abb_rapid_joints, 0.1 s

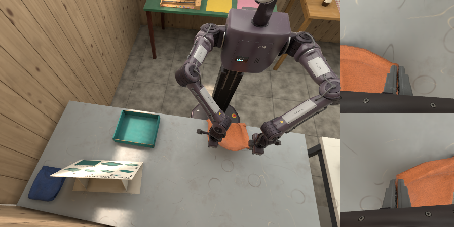R joints 95 17 -127 81 -58 15 64, 501 -113 132, -10 0 -100, -100 -1 10, 3. L joints 96 20 -127 83 -58 14 64, 498 130 132, -9 0 -100, 100 1 -9, 3. Torso joints 833. Base. Camera 924 -258 1231, -46 -11 -88, -18 98 -3
T_ROB_R: MoveAbsJ [95.4,17.2,-126.5,80.8,-58.4,15.0,63.7], vmax, fine, tool0;
T_ROB_R: g_MoveTo 2.6;
T_ROB_L: MoveAbsJ [95.8,20.1,-126.9,82.9,-58.2,13.8,64.3], vmax, fine, tool0;
T_ROB_L: g_MoveTo 2.5;
Set_torso [832.7];
Set_base [0.0,0.0,0.0];

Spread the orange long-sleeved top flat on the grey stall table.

T_ROB_R: MoveAbsJ [93.2,16.6,-125.9,77.3,-57.1,11.9,61.9], vmax, fine, tool0;
T_ROB_R: g_MoveTo 0.0;
T_ROB_L: MoveAbsJ [93.3,19.3,-125.8,79.1,-57.2,10.6,62.3], vmax, fine, tool0;
T_ROB_L: g_MoveTo 0.0;
Set_torso [828.4];
Set_base [0.0,-0.2,0.0];
